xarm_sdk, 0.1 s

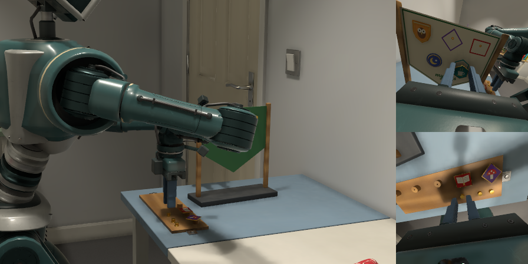R 306 -81 49, 0 3 -100, -12 -99 -3, 21. L 512 46 179, -2 -100 -1, -100 2 2, 32. Base. Camera -292 -1390 522, 45 87 -20, 89 -46 1
right.set_servo_cartesian([305.6, -81.2, 49.0, -178.4, 0.3, -6.7])
right.set_gripper_position(160)
left.set_servo_cartesian([511.5, 45.5, 178.9, 114.9, -88.5, -26.2])
left.set_gripper_position(244)
base.move(0.0, 0.0, 0.0)

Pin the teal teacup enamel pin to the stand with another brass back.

right.set_servo_cartesian([303.4, -81.5, 44.1, -179.9, -0.2, -6.2])
left.set_servo_cartesian([512.9, 42.2, 178.9, 64.6, -89.6, 24.1])
left.set_gripper_position(2)
